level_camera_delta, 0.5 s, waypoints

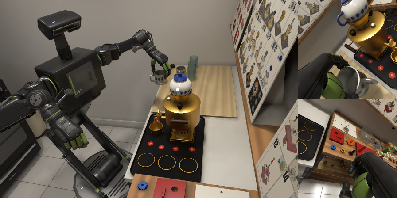R -332 571 571, 0 100 0, 83 0 -56, 8, tips 17 31 106, 18 64 108, 7 43 74, -10 41 66, -22 39 60. L -3 568 1071, 0 100 1, -83 -1 56, 63, tips 15 -7 125, 24 -85 125, 6 -86 125, -10 -43 56, -22 -42 51. Base. Camera 827, -7 56 82, 99 12 0

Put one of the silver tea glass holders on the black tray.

R501500500500500500501t499500501i500500500m500500500r500500500l500500500 L501500500500500500486t500482498i499509499m500509499r500500500l500500500 B531418497
